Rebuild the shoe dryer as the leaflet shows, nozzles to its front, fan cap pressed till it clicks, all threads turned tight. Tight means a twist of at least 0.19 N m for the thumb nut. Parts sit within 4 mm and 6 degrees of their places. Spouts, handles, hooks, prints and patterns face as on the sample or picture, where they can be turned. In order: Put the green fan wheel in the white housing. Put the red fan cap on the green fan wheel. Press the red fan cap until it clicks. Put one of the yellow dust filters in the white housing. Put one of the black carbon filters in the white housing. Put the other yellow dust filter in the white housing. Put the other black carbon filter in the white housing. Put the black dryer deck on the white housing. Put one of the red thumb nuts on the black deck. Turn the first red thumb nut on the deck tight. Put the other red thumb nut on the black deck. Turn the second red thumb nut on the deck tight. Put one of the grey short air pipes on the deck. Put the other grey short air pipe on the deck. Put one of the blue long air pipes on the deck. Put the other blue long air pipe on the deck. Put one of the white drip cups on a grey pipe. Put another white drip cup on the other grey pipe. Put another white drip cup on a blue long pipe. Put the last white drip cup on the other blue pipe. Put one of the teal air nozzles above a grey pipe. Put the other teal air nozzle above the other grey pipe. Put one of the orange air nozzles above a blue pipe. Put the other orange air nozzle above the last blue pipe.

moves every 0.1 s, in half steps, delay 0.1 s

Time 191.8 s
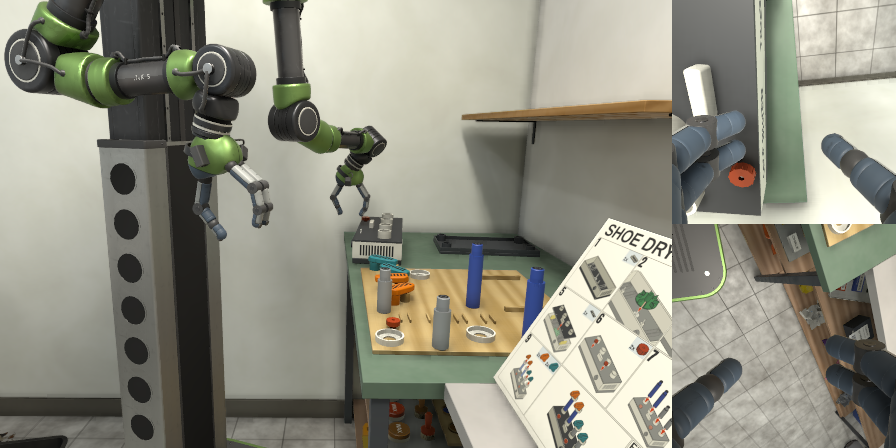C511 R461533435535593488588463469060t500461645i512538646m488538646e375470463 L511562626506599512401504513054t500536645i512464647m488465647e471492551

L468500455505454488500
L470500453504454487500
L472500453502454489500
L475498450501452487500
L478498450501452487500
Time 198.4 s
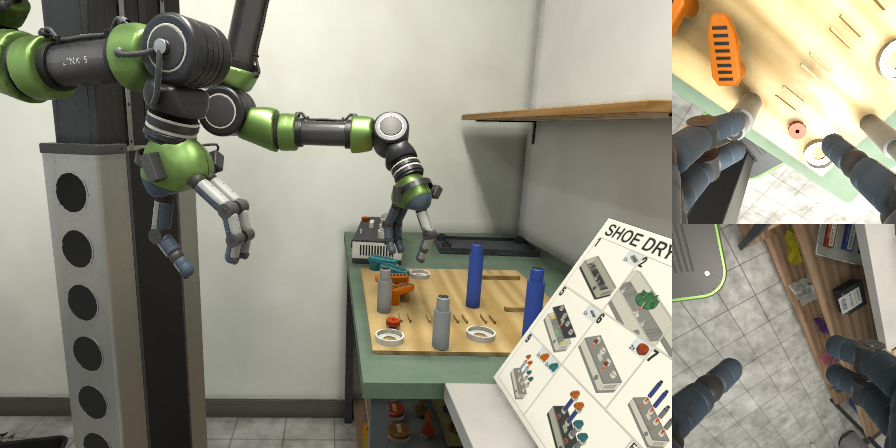C511 R461533387535593488588463469060t500461645i512538646m488538646e376470415 L533554474499600501559501420054t500536645i512464647m488465647e440487507

L459574444497478497500
L477608471497488500500
L490614488
L497596497
L499572499
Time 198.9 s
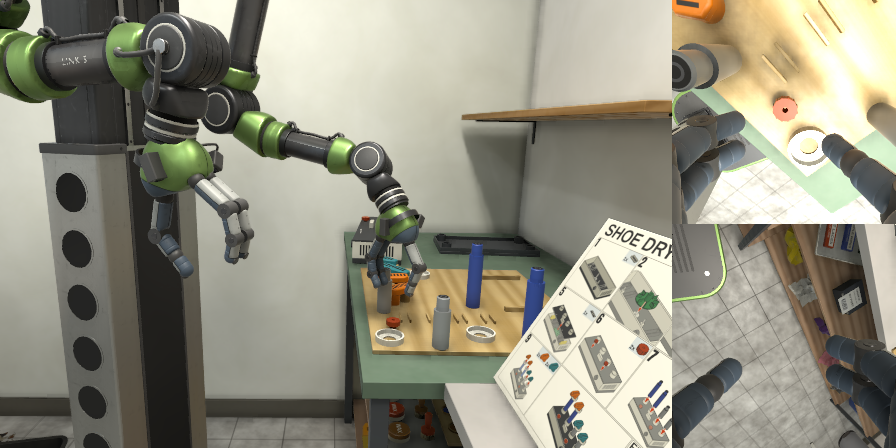C511 R461533387535593488588463469060t500461645i512538646m488538646e376470415 L528573466499600500567500426054t500536645i512464647m488465647e443487513

L500542500
hold
hold
hold
hold
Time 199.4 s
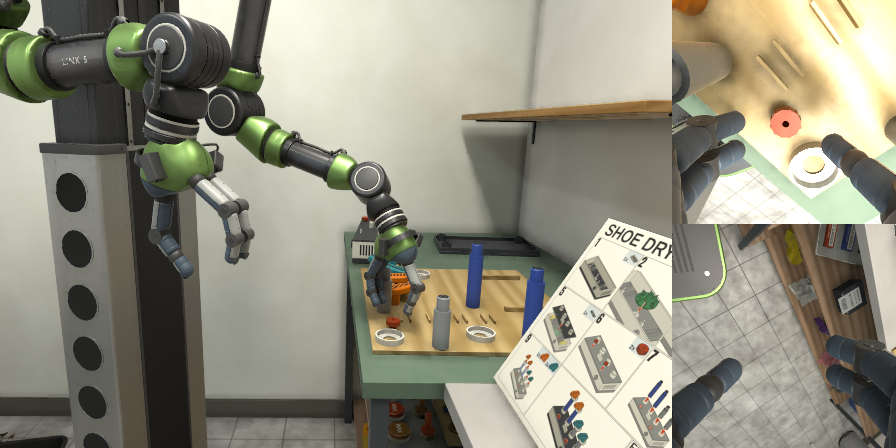C511 R461533387535593488588463469060t500461645i512538646m488538646e376470415 L528578466500600500567500426054t500536645i512464647m488465647e444488512

L501514499t500495500i500505500m500505500
L503528497
L503540497i500505500m500505500
L501542499t500495500i500505500m500506500
L500534500t500495500i500505500m500506500
L499522501i500505500m500506500
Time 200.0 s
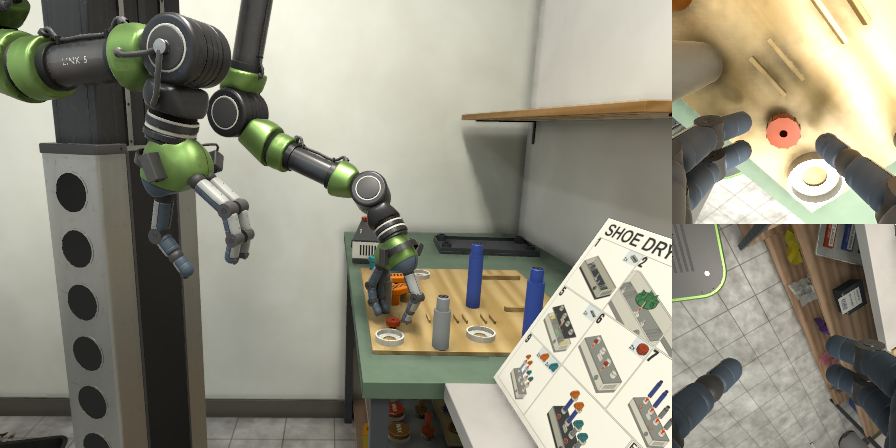C511 R461533387535593488588463469060t500461645i512538646m488538646e376470415 L528584466500600500567500426042t500530645i512470647m488471647e447489511

L500512500t500495500i500505500m500506500
Lt500496500i500505500m500506500
Lt500496500i500505500m500506500
Lt500496500i500505500m500506500
Lt500496501i500505500m500506500
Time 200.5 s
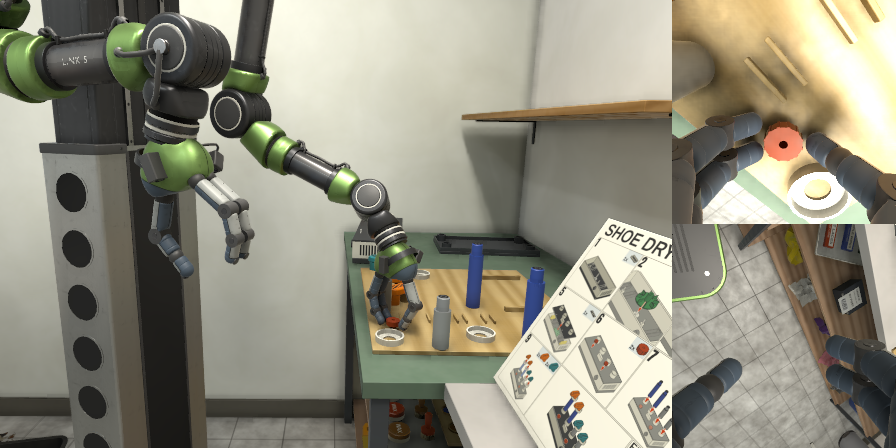C511 R461533387535593488588463469060t500461645i512538646m488538646e376470415 L528586466500600500567500426028t500524645i512477647m488480647e448489510

L500502500t500496501i500505500m500506500
Lt500495500i500506500m500506500
Lt500494500i500506500m500506500
Lt500499499i500506499m500501499
L499500501t500497499i500502499m500503499
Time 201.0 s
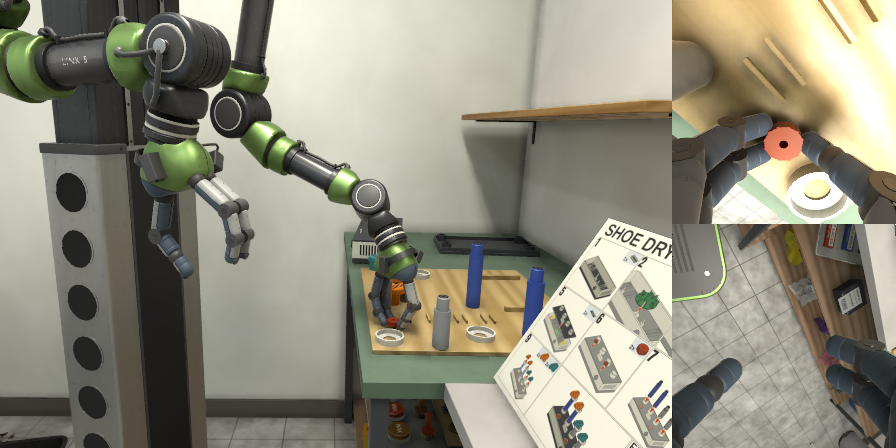C511 R461533387535593488588463469060t500461645i512538646m488538646e376470415 L528586466500600500567500426018t500519646i512484647m488485648e448489510

L500486500t500494497i500503498m500506497
L500462500t500490496i500505497m500508497
L500428500t500489496i500506498m500508497
L502400504499498499500
L515384522500488500500t500491497i500507498m500508497
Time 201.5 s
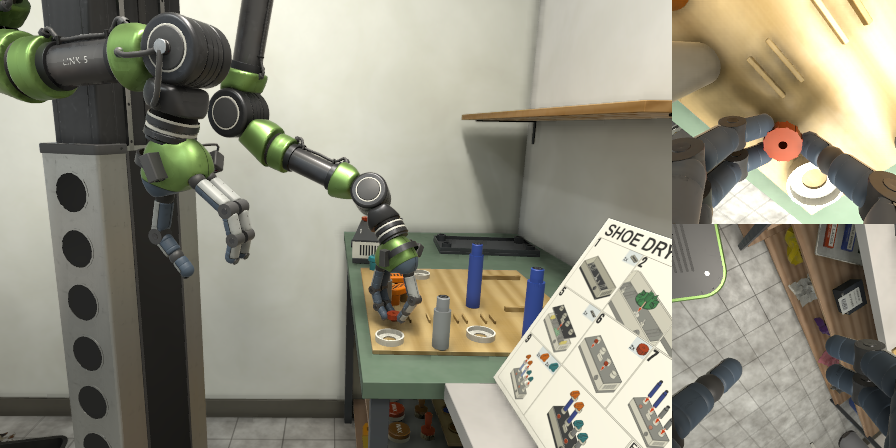C511 R461533387535593488588463469060t500461645i512538646m488538646e376470415 L529581466500600500567500426016t500518645i512484646m488486647e446488511

L534386542500478500500
L555406567500466500500
L570432586500458500500
L579456600503454500500
L586472608503452500500
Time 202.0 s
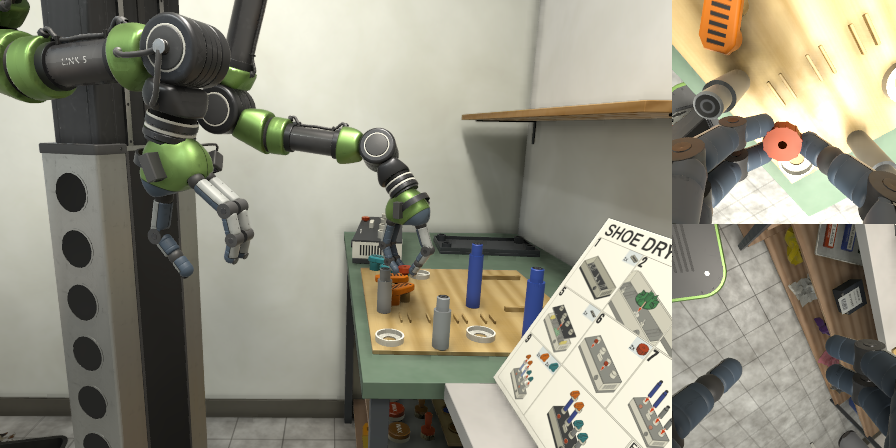C511 R461533387535593488588463469060t500461645i512538646m488538646e376470415 L537560477500600499580499441016t500518645i512484646m488486647e441487506

L586482614503452500500
L580488620500452500500
L568490627500452500500
L553490635501454499500
L529490640503454500500
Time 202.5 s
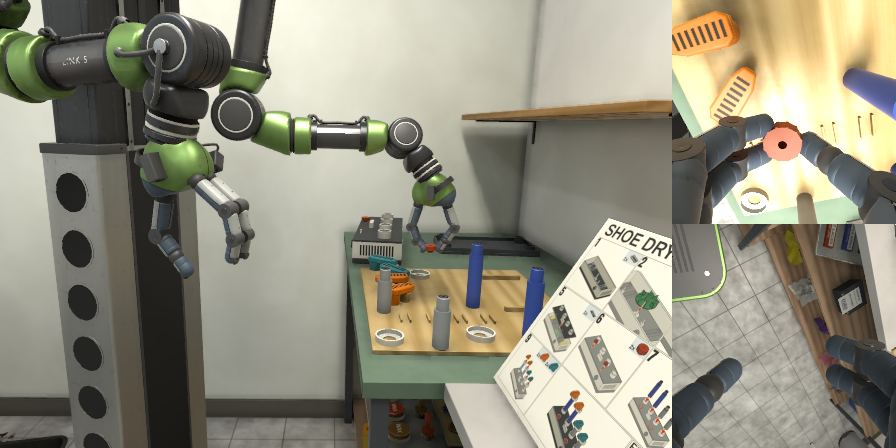C511 R461533387535593488588463469060t500461645i512538646m488538646e376470415 L554556501500600499596499471016t500518645i512484646m488486647e452490498

L505490643503454500500
L475490640503452500500
L452490635503452500500
L432492628503452500500
L423492625501452501500
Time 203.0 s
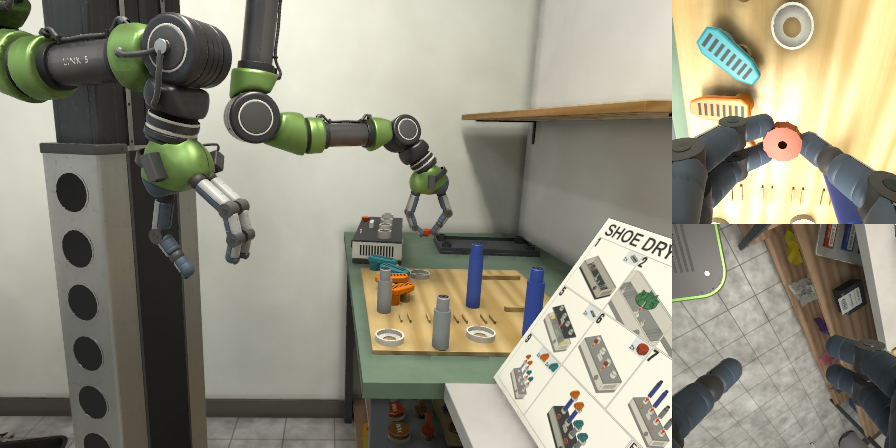C511 R461533387535593488588463469060t500461645i512538646m488538646e376470415 L552554530501600499600499504016t500518645i512484646m488486647e455491493

L421496622501452501500
L425500624501450501500
L431504626501452501500
L437506632501452501500
L442510634501456501500
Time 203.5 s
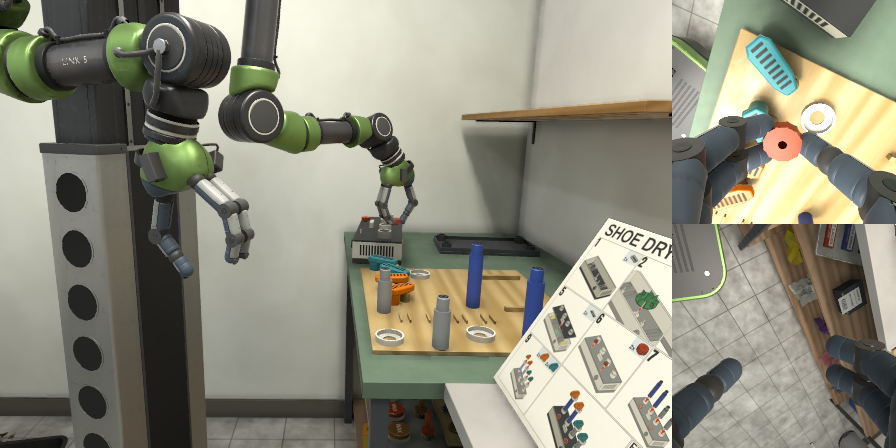C511 R461533387535593488588463469060t500461645i512538646m488538646e376470415 L538553553501600499594499535016t500518645i512484646m488486647e458491489

L448514637501458501500
L452520638501462501500
L458524638501464501500
L462528633501468501500
L467534619501472501500
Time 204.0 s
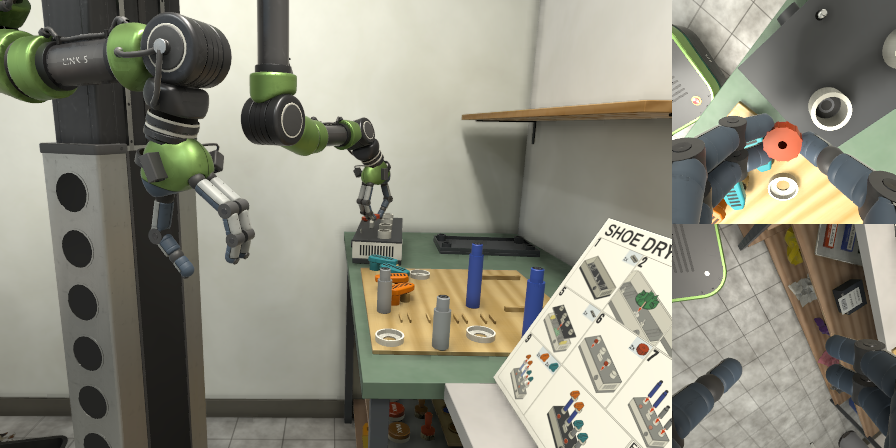C511 R461533387535593488588463469060t500461645i512538646m488538646e376470416 L526557584501600499578500563016t500518645i512484646m488486647e470492501

L477540585
L487544547503490500500
L494532516
L497518503
hold
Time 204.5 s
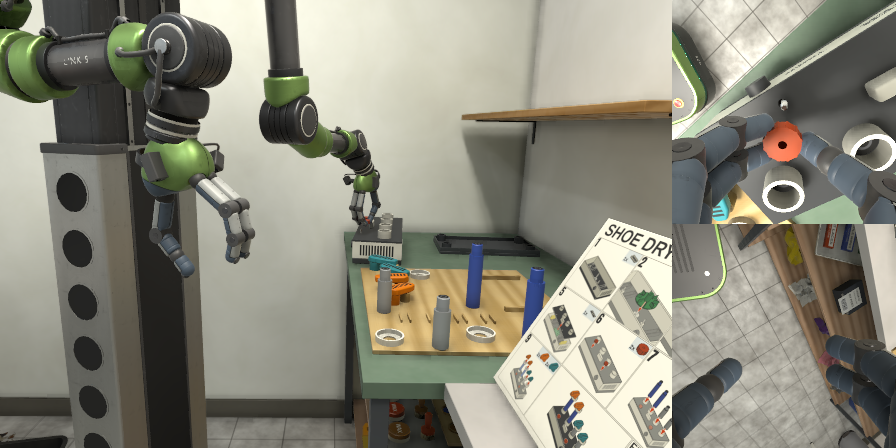C511 R461533387535593488588463469060t500461645i512538646m488538646e376470415 L523564598501600500571500571016t500518645i512484646m488486647e474492509

hold
hold
hold
Lt500492498m500509497
hold
